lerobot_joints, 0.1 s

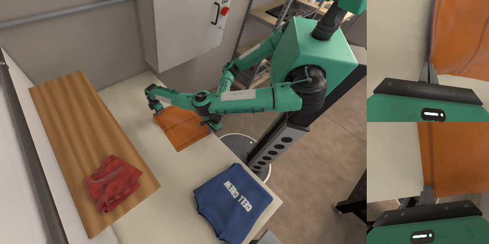R joints 40 -1 -90 86 39 -84 33, 363 156 794, 3 5 -100, 82 -57 -1, 0. L joints 64 5 -82 26 76 -75 -103, 740 144 829, -10 -1 -99, -82 57 8, 3. Torso joints 782. Base. Camera 405 824 1776, 13 -57 -81, -96 -29 5
{"right_j1.pos": 40.4, "right_j2.pos": -1.0, "right_j3.pos": -90.5, "right_j4.pos": 85.6, "right_j5.pos": 38.8, "right_j6.pos": -84.0, "right_j7.pos": 33.0, "right_grip.pos": 0, "left_j1.pos": 64.5, "left_j2.pos": 4.8, "left_j3.pos": -82.0, "left_j4.pos": 26.5, "left_j5.pos": 76.1, "left_j6.pos": -75.0, "left_j7.pos": -102.7, "left_grip.pos": 3, "t1.pos": 781.6, "forward.pos": 0.0, "left.pos": 0.0, "turn_left.pos": 0.0}

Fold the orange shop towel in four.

{"right_j1.pos": 40.2, "right_j2.pos": -0.9, "right_j3.pos": -90.6, "right_j4.pos": 85.1, "right_j5.pos": 38.7, "right_j6.pos": -83.4, "right_j7.pos": 32.7, "right_grip.pos": 0, "left_j1.pos": 64.4, "left_j2.pos": 5.4, "left_j3.pos": -81.6, "left_j4.pos": 27.6, "left_j5.pos": 75.9, "left_j6.pos": -73.7, "left_j7.pos": -102.4, "left_grip.pos": 0, "t1.pos": 781.2, "forward.pos": 0.2, "left.pos": -0.2, "turn_left.pos": 0.0}
